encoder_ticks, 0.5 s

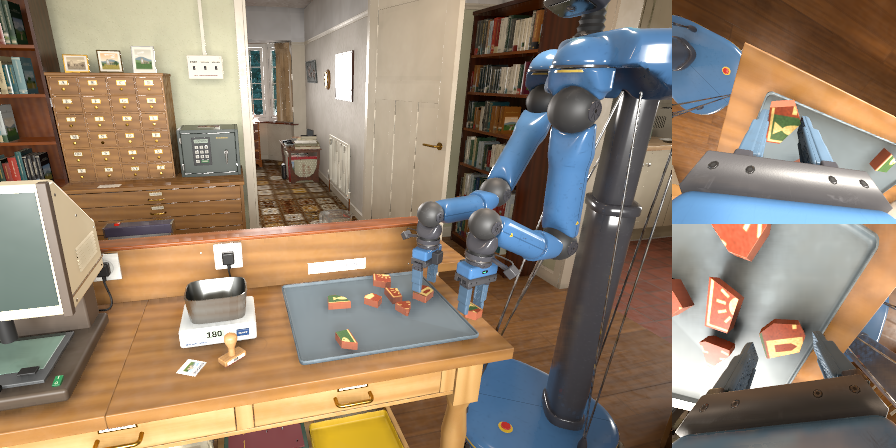R joints -54 33 61 0 -94 -101, 400 227 52, 0 0 -100, -41 -91 0, 78. L joints 45 -13 129 0 -113 -90, 268 405 96, 3 3 -100, 71 71 4, 42. Torso joints 691. Base. Camera 328 1373 642, 28 -90 -34, -95 -30 0
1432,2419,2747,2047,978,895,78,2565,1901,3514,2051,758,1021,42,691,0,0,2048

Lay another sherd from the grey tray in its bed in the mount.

1432,2423,2695,2047,1028,895,78,2565,1901,3514,2051,758,1021,32,691,0,0,2048
